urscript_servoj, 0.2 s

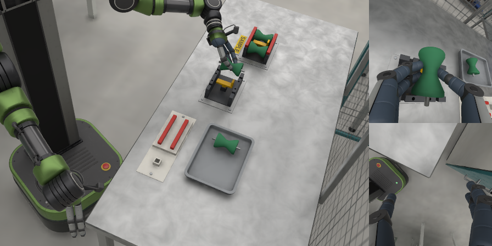R joints 4 33 48 20 -114 30, 596 -222 94, 4 1 -100, 84 -54 3, 126, tips 0 -75 146, 12 74 147, -12 74 147. L joints 61 8 74 74 -91 42, 475 538 127, 73 3 -69, 41 -82 39, 23, tips 0 19 144, 12 -21 146, -12 -21 146. Torso joints 816. Base. Camera 1127 -413 1173, -41 47 -78, 67 74 9
servoj([0.0731, 0.5735, 0.8332, 0.3501, -1.9844, 0.5298]) # right
rq_move(0) # right
set_thumb([0.000, -0.075, 0.146]) # right
set_index([0.012, 0.074, 0.147]) # right
set_middle([-0.012, 0.074, 0.147]) # right
servoj([1.0703, 0.1315, 1.2908, 1.2924, -1.5798, 0.7245]) # left
rq_move(209) # left
set_thumb([0.000, 0.019, 0.144]) # left
set_index([0.012, -0.021, 0.146]) # left
set_middle([-0.012, -0.021, 0.146]) # left
set_torso([0.816])
set_base([0.000, 0.000, 0.0000])

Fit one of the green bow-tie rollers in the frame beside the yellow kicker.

servoj([0.0733, 0.5744, 0.8312, 0.3495, -1.9835, 0.5292]) # right
servoj([1.1371, 0.2085, 1.0863, 1.2936, -1.6172, 0.6021]) # left
rq_move(238) # left
set_thumb([0.000, 0.002, 0.137]) # left
set_index([0.012, -0.005, 0.141]) # left
set_middle([-0.012, -0.006, 0.141]) # left
set_base([0.000, 0.000, -0.0001])
